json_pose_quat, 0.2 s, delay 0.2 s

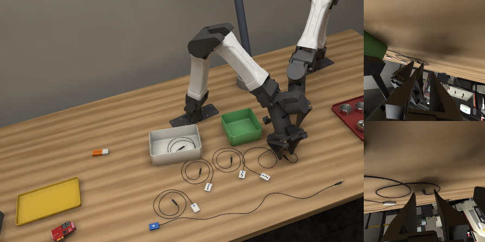R 401 -124 834, 61 -1 -79, 2 100 1, 44. L 336 -49 864, 64 -49 -60, 55 83 -11, 34. Camera 910 -663 1738, -66 24 -71, 44 89 -11
{"right": {"position": [0.401, -0.124, 0.834], "rotation": [0.323, 0.013, 0.946, 0.002], "gripper": 0.044}, "left": {"position": [0.336, -0.049, 0.864], "rotation": [0.415, 0.233, 0.862, -0.173], "gripper": 0.034}}

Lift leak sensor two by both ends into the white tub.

{"right": {"position": [0.410, -0.131, 0.875], "rotation": [0.311, -0.020, 0.950, 0.010]}, "left": {"position": [0.347, -0.059, 0.871], "rotation": [0.405, 0.219, 0.874, -0.154]}}
